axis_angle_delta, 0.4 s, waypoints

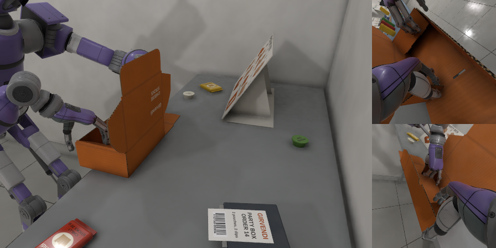R 530 -116 913, 4 4 -100, 64 77 6, 78, tips 15 1 125, 21 94 126, 4 94 125, -13 97 121. L 603 95 866, 20 24 -95, -14 97 21, 0, tips 17 -35 126, 25 -48 120, 2 -44 82, -25 -113 121. Base. Camera 1082 -598 1336, -39 79 -47, 90 44 0

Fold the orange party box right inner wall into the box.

right position: 0.0 -0.4 -0.2; rotation: -0.04 0.14 0.99 4.4; gripper: 8.0; thumb: 0.0 0.0 0.0; index: 0.0 0.0 0.0; middle: 0.0 0.0 0.0; ring: 0.0 -0.1 0.0
left position: -0.3 0.4 -1.8; rotation: 0.87 0.50 0.00 2.5; thumb: 0.4 -1.6 -0.4; index: -0.5 0.9 -0.5; middle: 0.0 0.0 0.0; ring: 0.4 0.2 0.1
base: 0.0 0.0 0.0
